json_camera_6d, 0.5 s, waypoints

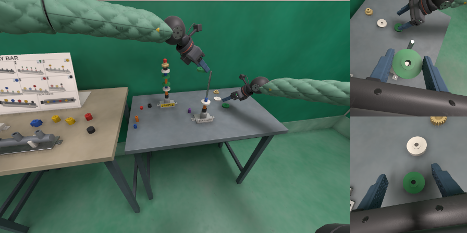R 349 -123 885, -43 18 88, 79 -39 47, 76. L 128 -226 616, 65 37 66, 40 58 -71, 49. Camera 546, 0 -77 -64
{"right": {"position": [0.349, -0.123, 0.885], "rotation": [-0.433, -0.901, -0.022, 0.792, -0.392, 0.467], "gripper": 0.076}, "left": {"position": [0.128, -0.226, 0.616], "rotation": [0.650, -0.724, -0.232, 0.395, 0.582, -0.711], "gripper": 0.049}}

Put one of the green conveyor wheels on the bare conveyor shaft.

{"right": {"position": [0.348, -0.124, 0.885], "rotation": [-0.433, -0.901, -0.022, 0.793, -0.392, 0.467], "gripper": 0.076}, "left": {"position": [0.173, -0.237, 0.626], "rotation": [0.648, -0.724, -0.238, 0.393, 0.585, -0.709], "gripper": 0.035}}
